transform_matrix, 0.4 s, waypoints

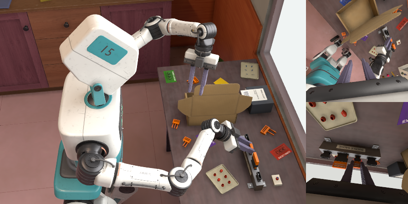R 685 22 851, 73 6 -68, -9 100 0, 26. L 445 153 1085, -13 -33 -93, 93 -37 0, 37. Base. Camera 258 -986 2339, 1 65 -76, 100 -2 -1
right matrix: -0.679 -0.088 0.729 0.685 -0.060 0.996 0.065 0.022 -0.732 0.000 -0.681 0.851; gripper: 0.026
left matrix: 0.341 0.931 -0.131 0.445 0.868 -0.366 -0.335 0.153 -0.360 0.000 -0.933 1.085; gripper: 0.037
base: 0.000 0.000 0.000

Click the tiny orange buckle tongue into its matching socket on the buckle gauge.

right matrix: -0.707 -0.086 0.702 0.682 -0.065 0.996 0.056 0.018 -0.704 -0.007 -0.710 0.827; gripper: 0.015
left matrix: 0.352 0.928 -0.122 0.447 0.866 -0.372 -0.334 0.153 -0.356 0.012 -0.934 1.084
